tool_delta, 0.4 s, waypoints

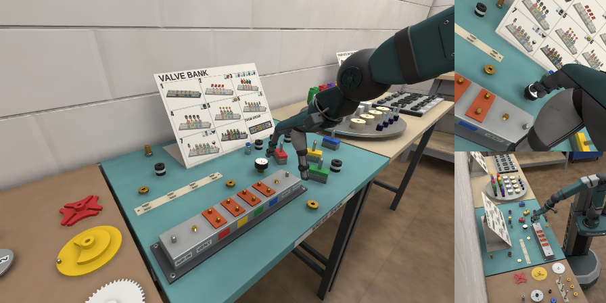R 133 262 427, -4 100 -2, -47 0 88, 96, tips 15 -12 123, 21 104 125, 4 106 125. Base. Camera 360, -1 47 88, 100 2 0

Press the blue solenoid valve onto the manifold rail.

R501499499500500500500t501500500i500502499m500500500 B409502466
